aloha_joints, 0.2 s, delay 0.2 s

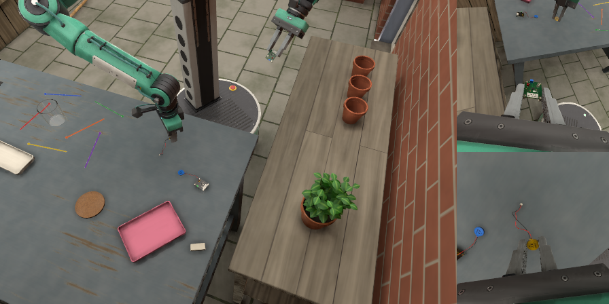R joints 26 68 -56 101 60 -70 -48, 452 -462 61, 0 -6 -100, -99 15 -1, 19. L joints 23 22 -44 117 -128 74 -23, 459 -36 214, 12 -69 -71, -98 -17 0, 29. Torso joints 822. Camera 1060 -678 902, -44 33 -84, 59 80 0
[0.399, 0.377, -0.775, 2.045, -2.232, 1.290, -0.399, 0.26, 0.450, 1.184, -0.979, 1.770, 1.045, -1.216, -0.845, 0.18, 0.822]

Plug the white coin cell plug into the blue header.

[0.398, 0.377, -0.775, 2.045, -2.232, 1.290, -0.399, 0.17, 0.473, 1.225, -0.957, 1.831, 1.082, -1.263, -0.835, 0.13, 0.822]
